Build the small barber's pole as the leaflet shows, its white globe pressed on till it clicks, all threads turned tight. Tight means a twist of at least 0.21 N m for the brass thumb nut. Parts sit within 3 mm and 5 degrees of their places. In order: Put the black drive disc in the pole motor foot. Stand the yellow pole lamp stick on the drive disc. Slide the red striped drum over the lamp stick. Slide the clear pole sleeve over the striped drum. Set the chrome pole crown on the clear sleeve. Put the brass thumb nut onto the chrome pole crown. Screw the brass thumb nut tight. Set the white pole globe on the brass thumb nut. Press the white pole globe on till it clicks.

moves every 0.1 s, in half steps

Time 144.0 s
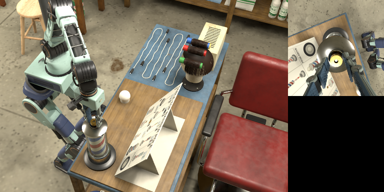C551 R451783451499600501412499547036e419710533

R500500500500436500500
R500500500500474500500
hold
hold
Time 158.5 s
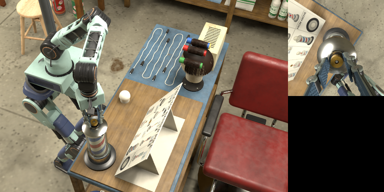C551 R451784451499600500409499460036e451727538

R497500500500394500500
R498500499500392500500e473476503
R500498500500390500500
R500498500500388500500
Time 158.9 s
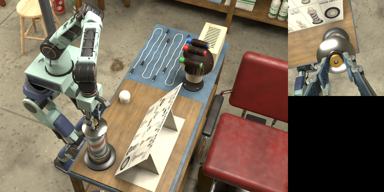C551 R451783451499600500475500403036e445721538

R500500500500390500500
R500500500500390500500
R500500500500392500500e474484499
R500498500500390500500
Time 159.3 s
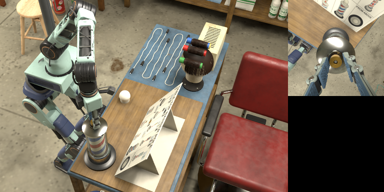C551 R451783451499600500555501416036e438717538

R500500500500392500500
R498500499500392500500
R500500500500390500500
R500500500500390500500e480490496
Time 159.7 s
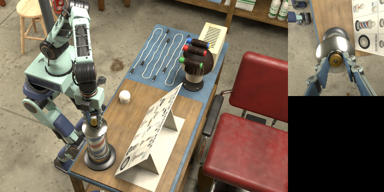C551 R450784451499600500597501474036e432714537

R500500500500392500500
R500500500500392500500
R500498500500390500500
R499500502500392500500
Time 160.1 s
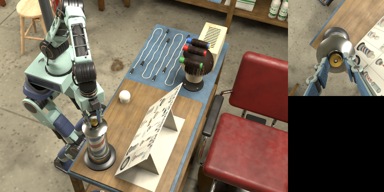C551 R450783451499600500584501554036e427712536

R500500500500392500500
R500500500500392500500
R500500500500390500500
R500500500500392500500e490498496
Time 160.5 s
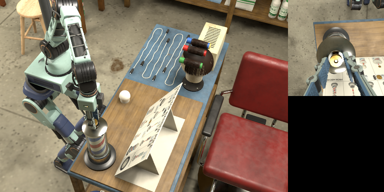C551 R451784451499600500506500600036e423710535

R500500500500392500500
R502500501500390500500
R498498499500390500500
R498500499500390500500
